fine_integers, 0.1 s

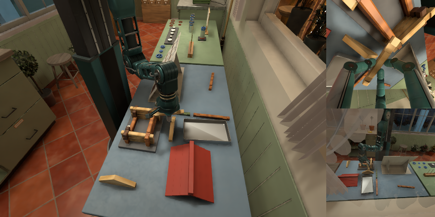R 319 -114 131, -21 42 -89, -45 76 46, 21, tips 0 -22 153, 16 9 151, -14 8 152. Base. Camera 524 -578 666, -31 63 -71, 91 41 -3
31856,-11368,13129,7657,-28623,-7157,2122,0,-2187,15298,1575,909,15139,-1444,833,15173,0,0,0

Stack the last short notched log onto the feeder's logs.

28029,-16683,13089,5594,-29943,-4664,601,0,-1542,15081,1555,597,15073,-1357,563,15083,3,0,3
